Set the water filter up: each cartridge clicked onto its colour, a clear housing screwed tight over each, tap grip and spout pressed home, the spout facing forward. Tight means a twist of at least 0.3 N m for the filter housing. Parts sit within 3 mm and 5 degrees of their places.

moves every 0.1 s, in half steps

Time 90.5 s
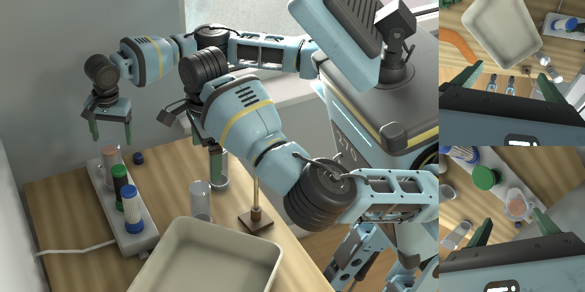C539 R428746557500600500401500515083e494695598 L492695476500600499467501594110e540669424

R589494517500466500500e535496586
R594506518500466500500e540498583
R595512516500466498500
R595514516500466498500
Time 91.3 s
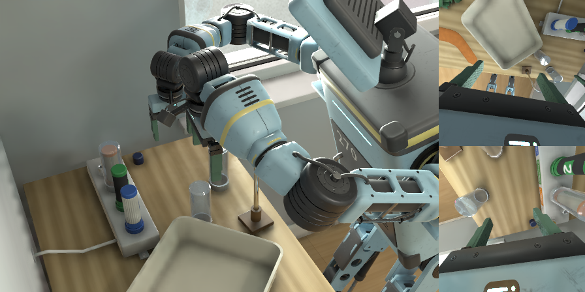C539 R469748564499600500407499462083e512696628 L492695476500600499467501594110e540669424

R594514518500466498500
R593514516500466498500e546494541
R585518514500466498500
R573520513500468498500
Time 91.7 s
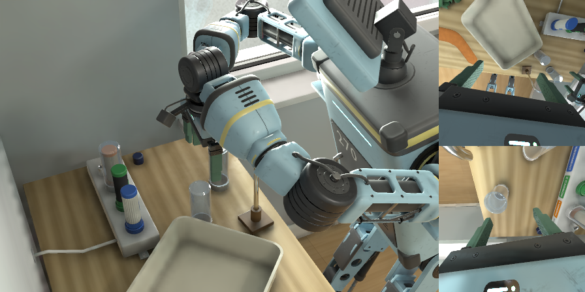C539 R489751568499600500420500440083e523696638 L492695476500600499467501594110e540669424

R552522508500474498500
R532524505500478500500
R514516503500486500500
hold
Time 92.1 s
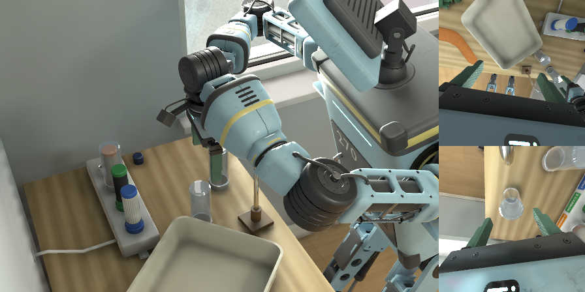C539 R497756569500600500431500427083e527697641 L492695476500600499467501594110e540669424

R500500500
hold
R500504500
R500526498
R501550496
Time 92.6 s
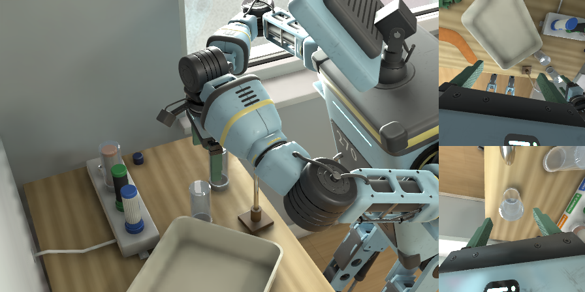C539 R497758569500600500431500427083e527697640 L492695476500600499467501594110e540669424

R501562496
R500560498
R500548500
R500532500
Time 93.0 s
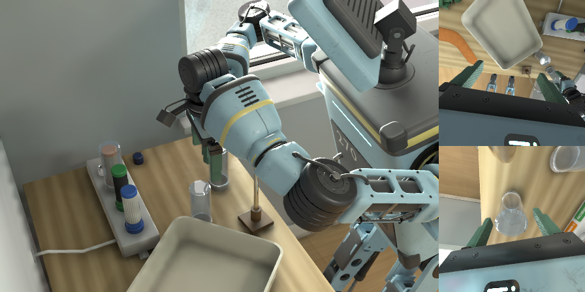C539 R497771569500600500431500427083e525701639 L492695476500600499467501594110e540669424

R500516500
hold
hold
R500500500500500500463
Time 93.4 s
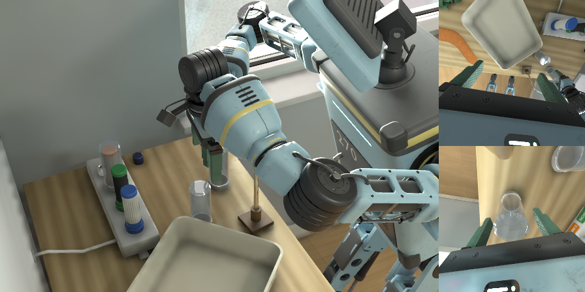C539 R497773569500600500431500427083e525701639 L492695476500600499467501594110e540669424

hold
hold
hold
hold
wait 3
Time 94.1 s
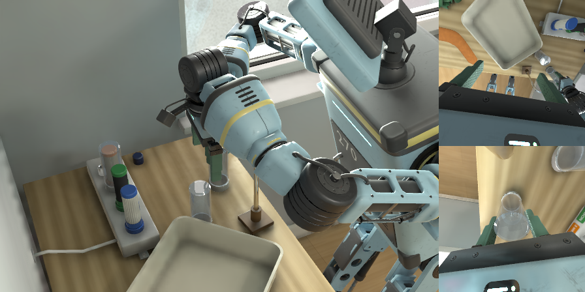C539 R497773569500600500431500427056e525701639 L492695476500600499467501594110e540669424

R500480500500490500500
R500458500500478500500
R497438497500472500500
R490428489500468500500
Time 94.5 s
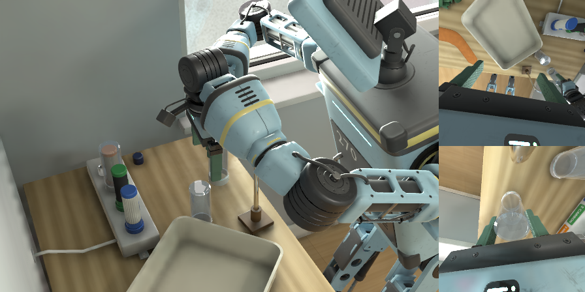C539 R497765569500600500442500419056e526699640 L492695476500600499467501594110e540669424

R475430476500466500500e474480481
R458438459500466500500
R448446449500464500500
R445454446500464500500
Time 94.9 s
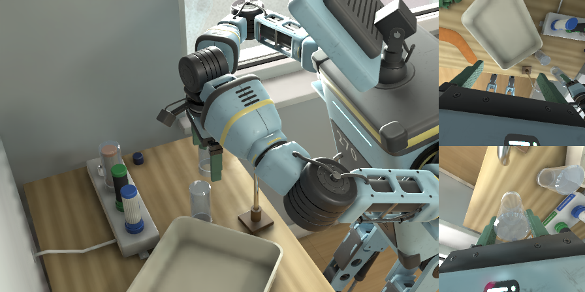C539 R489751561500600500466500406056e517696633 L492695476500600499467501594110e540669424

R443456446500466500500
R445456446500466500500
R443456444500464500500
R443456444500464500500
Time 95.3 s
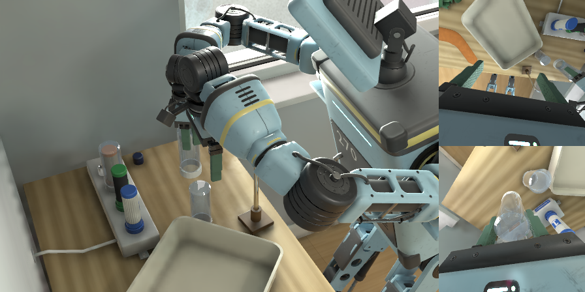C539 R476741549501600500492500400056e505694620 L492695476500600499467501594110e540669424

R443456446500466502500e462478436
R445456446500466502500e466474435
R445456446500464502500
R443458444500464500500
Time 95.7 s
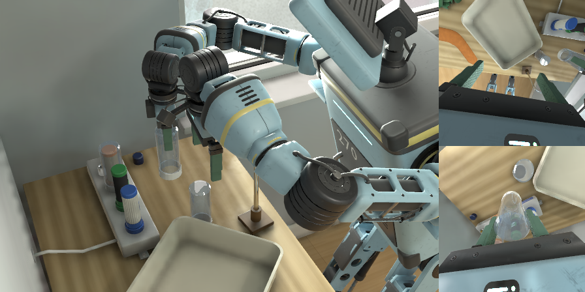C539 R464732537500600500519500402056e497689605 L492695476500600499467501594110e540668424

R443456444500464500500
R445458446500466502500
R450464451500468502500
R457472457500470502500
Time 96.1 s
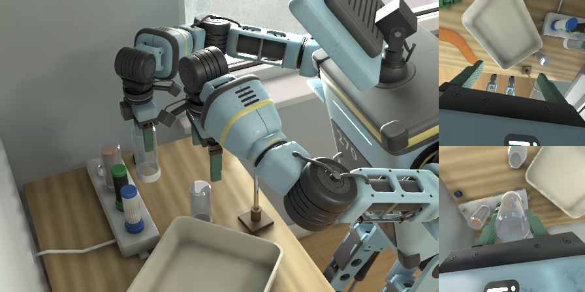C539 R451723525501600500544500410056e492685588 L492695476500600499467501594110e540668424

R465482467500472502500
R474490478500478500500
R486496489500488500500
R497498495
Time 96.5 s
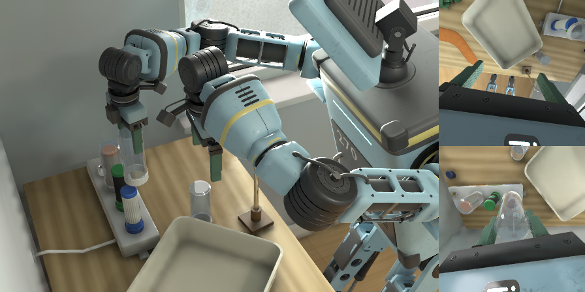C539 R446720519500600500558500418056e491683579 L492695476500600499467501594110e540668424

hold
hold
R489510493
R477520484
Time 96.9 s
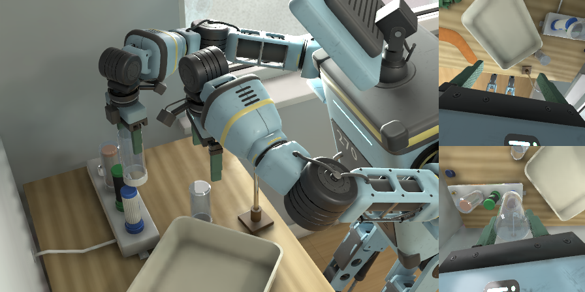C539 R445721519500600500558500418056e491683578 L492695476500600499467501594110e540668424

R477528482
R482534488e498508483
R491548494500490500500e497516495
R499558498500482502500e497526505
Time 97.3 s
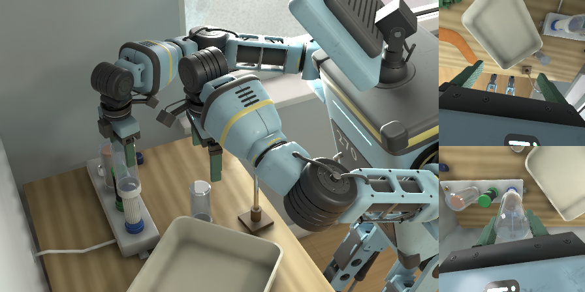C539 R441729516500600500560500420056e490686574 L492695476500600499467501594110e540668424

R500564500500478502500e498532510
R500556500500480500500e499528506
R502536500500488498500e498518501
R500510498500496500500
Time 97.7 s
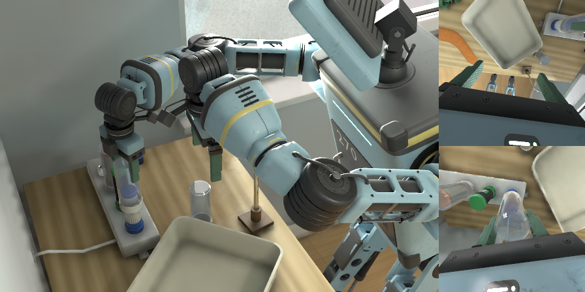C539 R441741516500600500570500429056e490692575 L492695476500600499467501594110e540669424

hold
R502498500
hold
R500504500
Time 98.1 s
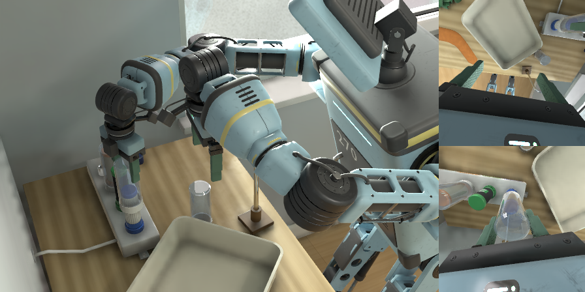C539 R441741516500600500571500429056e490692576 L492695476500600499467501594110e540669424

R500530500
R500558500
R500568500
R498558500
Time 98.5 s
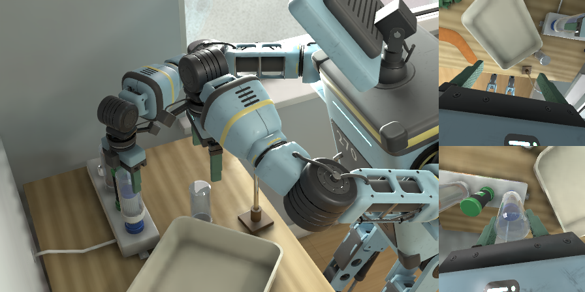C539 R441751516500600500571500429056e490697576 L492695476500600499467501594110e540669424

R500542500
R500528500
R500522500
R500520500
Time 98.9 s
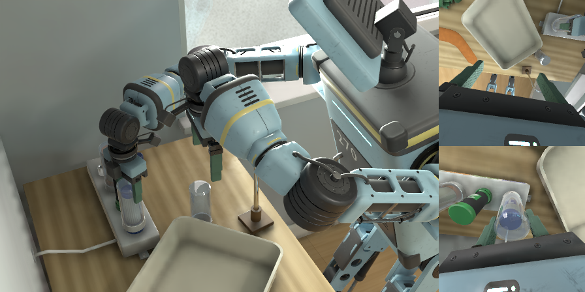C539 R441759516500600500571500429056e490701576 L492695476500600499467501594110e540669424

R500512500
hold
hold
hold
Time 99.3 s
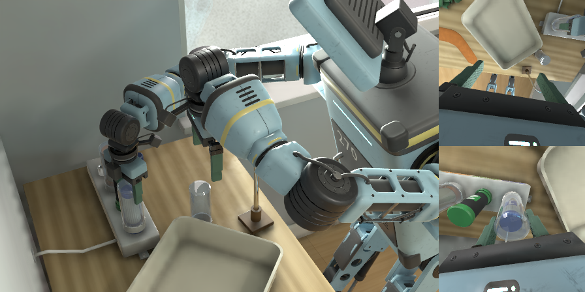C539 R441759516500600500571500429056e490701576 L492695476500600499467501594110e540669424

R500508500500546500500e500498500
R500508500500592500500e500498502
R500506500500608500500e500502502
R500506500500610500500
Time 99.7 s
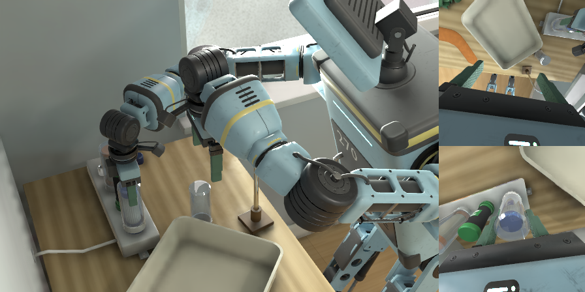C539 R441759516500600500524500403056e490701576 L492695476500600499467501594110e540669424

R500506500500612500500
R500506500500610500500
R500506502500612500500e501502502
R500506502500612500500
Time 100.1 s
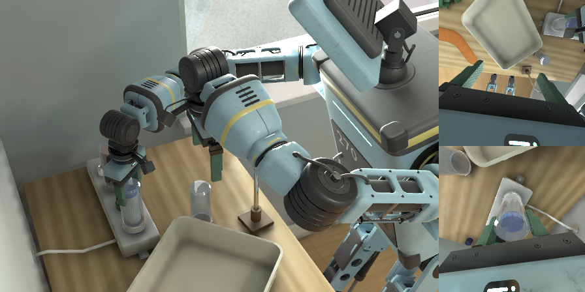C539 R441759516500600500445500417056e490702576 L492695476500600499467501594110e540669424

R500506502500612500500
R500506502500610502500e501502502
R500506502500612502500
R500504502500612502500
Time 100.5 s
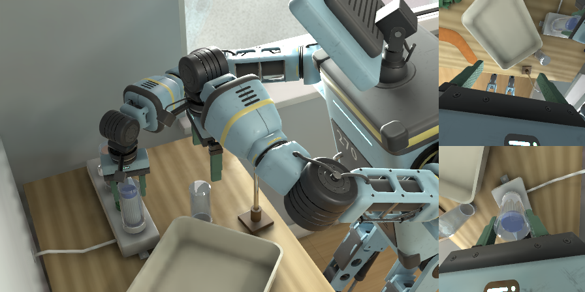C539 R441759516500600500401500486056e490702575 L492695476500600499467501594110e540668424

R500504502500610502500
R500504502500612502500e499502506
R501504502500612502500
R501504502500612502500
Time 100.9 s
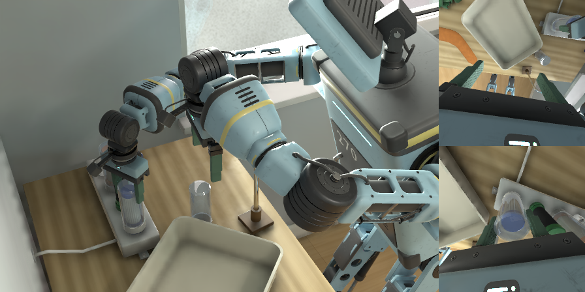C539 R441760516501600500423500563056e490703575 L492695476500600499467501594110e540669424

R501504502500612502500
R501504502500612502500e501502502
R501504502500610502500
R501504502500610502500
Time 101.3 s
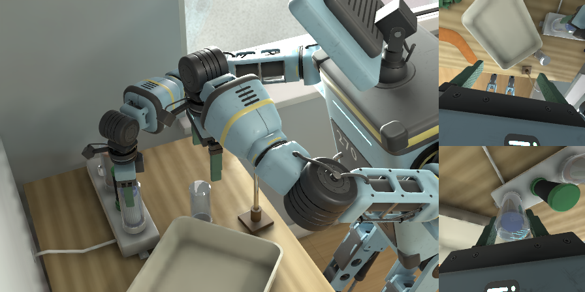C539 R441760516501600500495500600056e491704575 L492695476500600499467501594110e540668424

R501502502500612502500
R501502502500612502500e499502504
R501502502500612502500
R501502502500612502500
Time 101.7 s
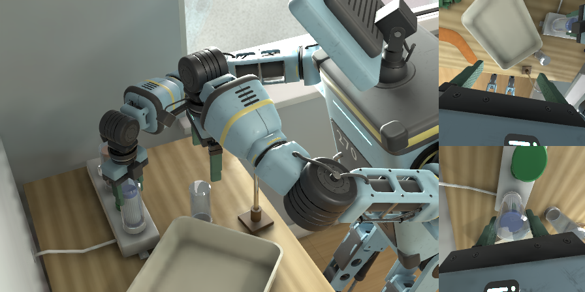C539 R441760516500600500571500571056e491705575 L492695476500600499467501594110e540668424

R502502500500610500500e500504502
R502502500500610500500
R502502500500610500500
R502502500500604500500
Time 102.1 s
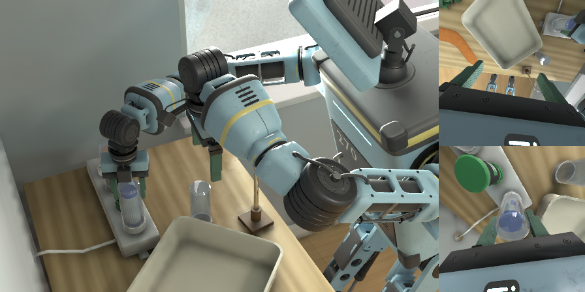C539 R441760516500600500600500495056e491706575 L492695476500600499467501594110e540669424

R500502500500572500500
R500502502500536500516e500496502
R500502502500514500500
R500500500
